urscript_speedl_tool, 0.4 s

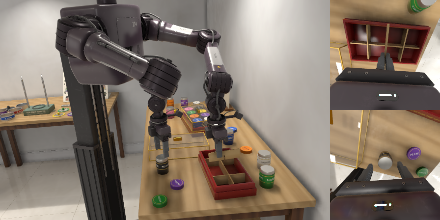R -50 513 962, 0 100 0, 42 0 -91, 72. L 173 512 903, 6 100 0, 8 0 -100, 3. Base. Camera 613, -2 33 94, 100 7 0

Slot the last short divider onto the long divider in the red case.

speedl(in_tool([0.000, 0.000, 0.000, 0.00, 0.00, 0.00]), a=5) # right
rq_move(89) # right
speedl(in_tool([-0.003, 0.002, 0.046, 0.01, 0.11, -0.01]), a=5) # left
rq_move(255) # left
set_base([0.000, 0.000, 0.000])
